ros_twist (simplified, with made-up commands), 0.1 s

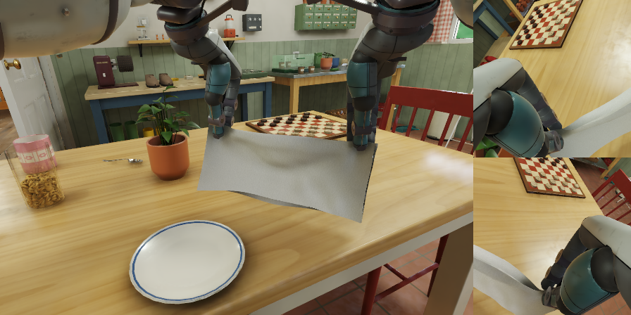R 463 -171 164, -6 7 -100, 72 -69 -9, 0, tips 20 45 154, 29 62 155, 6 60 154. L 628 -4 165, -5 6 -100, -71 70 8, 0, tips 21 -42 153, 27 -62 155, 6 -59 153. Camera 171 171 302, 85 -37 -38, -42 -91 -4

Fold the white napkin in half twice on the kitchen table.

right_twist: {linear: {x: 0.081, y: -0.061, z: -0.054}, angular: {x: 0.13, y: 0.12, z: 0.00}}
right_gripper: {position: 0.000}
right_thumb: {thumb_x: 0.000, thumb_y: 0.000, thumb_z: 0.000}
right_index: {index_x: 0.000, index_y: 0.000, index_z: 0.000}
right_middle: {middle_x: 0.000, middle_y: 0.000, middle_z: 0.000}
left_twist: {linear: {x: 0.079, y: -0.067, z: -0.054}, angular: {x: 0.19, y: 0.18, z: 0.00}}
left_gripper: {position: 0.000}
left_thumb: {thumb_x: 0.000, thumb_y: 0.000, thumb_z: 0.000}
left_index: {index_x: 0.000, index_y: 0.000, index_z: 0.000}
left_middle: {middle_x: 0.000, middle_y: 0.000, middle_z: 0.000}
